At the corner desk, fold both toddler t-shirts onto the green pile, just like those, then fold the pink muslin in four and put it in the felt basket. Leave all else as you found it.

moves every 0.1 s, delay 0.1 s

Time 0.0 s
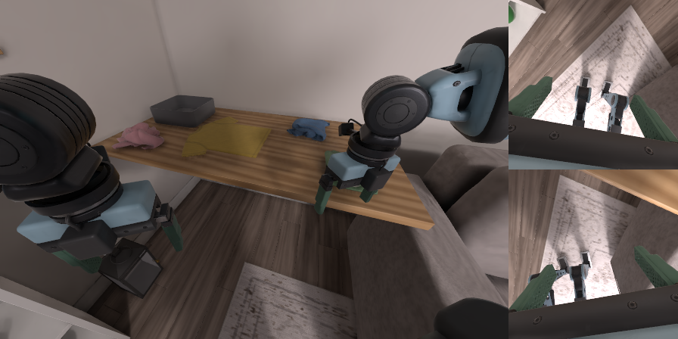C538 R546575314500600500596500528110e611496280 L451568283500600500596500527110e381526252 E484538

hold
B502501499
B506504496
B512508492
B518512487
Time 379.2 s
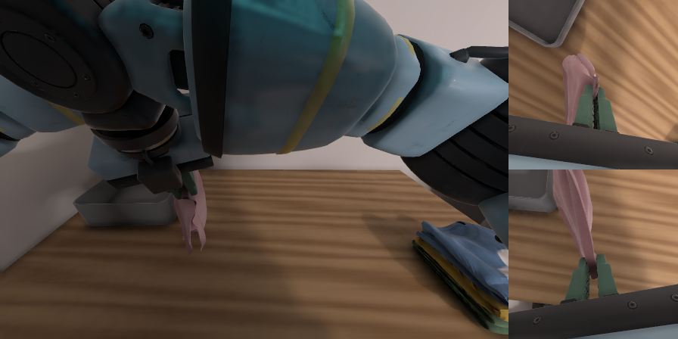C530 R467545308497590543595489529012e545511286 L455543343506598517594489532004e402523285 E500530

R489514489490511505500 L506514494490513505500e513492502
R496516493492508503500 L507517497492509503500e511494502
R503518497494503500500 L508519498495504501500
R509520498494501499500 L512521499497502499500
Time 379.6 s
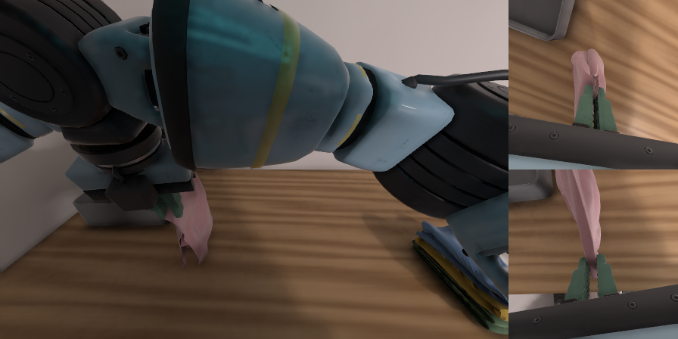C530 R463552303497595530599499515012e540515287 L457550340501600502599499516004e407520286 E500530

R513524498494501499500 L516524499497502499500
R516524499494502499500 L518524499496502499500
R517523500495502499500 L518523500496501499500
R517522500496501499500e517511506 L518522500497501500500
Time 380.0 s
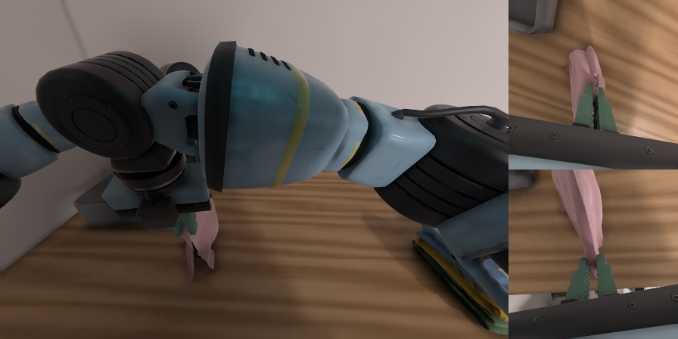C530 R468561303499598522599499513012e545521290 L463560340502600497599498513004e410525289 E500530

R518521501 L518521501
R520519502498500500500 L520520502499500500500
R521519503498500500500 L521520502
R521519503498500500500 L521519502499500500500
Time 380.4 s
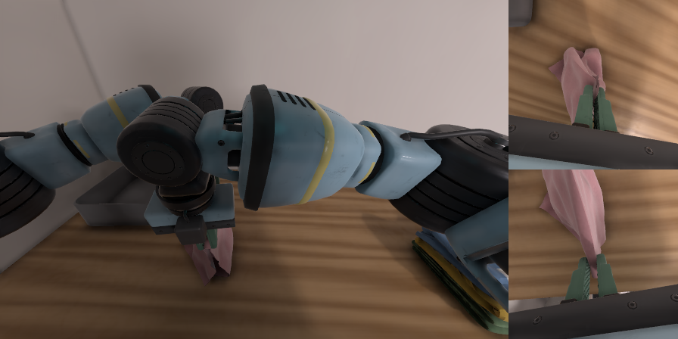C530 R476571303499598517599498512012e553527293 L472569340502600493599498513004e416530292 E500530

R521520502 L521520502499501500500
R521520502499500500500 L521520503e519506504
R521520503 L521520502
R521520503499500499500e521509500 L521519502501500500500
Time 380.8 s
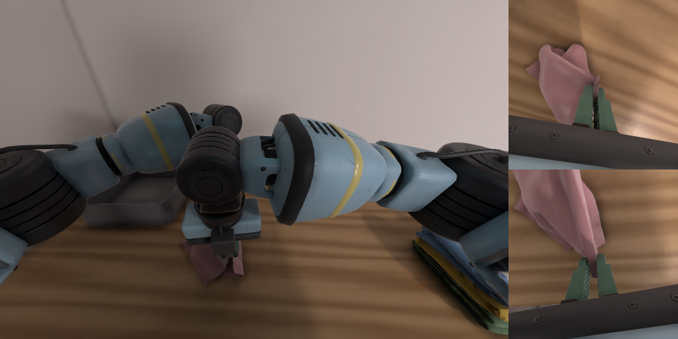C530 R485579304499599515599499512012e563532294 L481578341502600491599499512004e424534294 E500530

R521520503e522508499 L521520502
R521520502 L521520502501500500500
R522520502499500500500 L522520503501500500500
R522519503 L522519503
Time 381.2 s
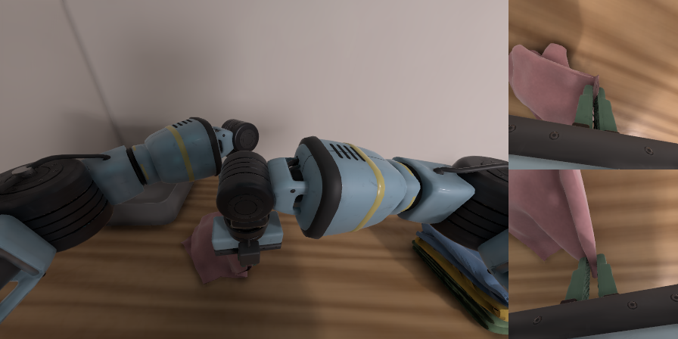C530 R495588305500599514599498513012e572537294 L490587342502600492599499513004e432538295 E500530

R521518503 L521519502
R521518503 L521518502
R522518503 L521517502
R522517503 L522517503
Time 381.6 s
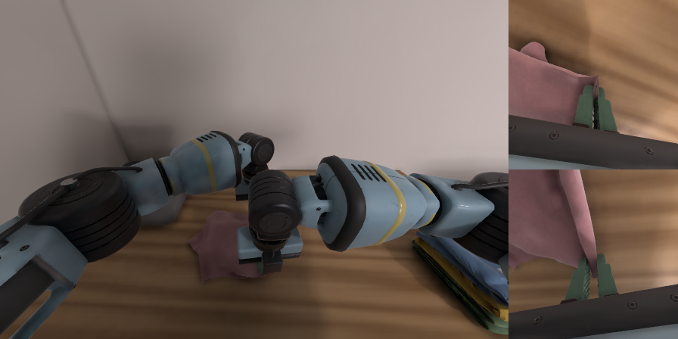C530 R504596306500599514599498513012e581542293 L499595343502600492599499513004e442543295 E500530

R520515502 L520515503
R512510502e512502496 L512509501
L504503501501500500500
hold
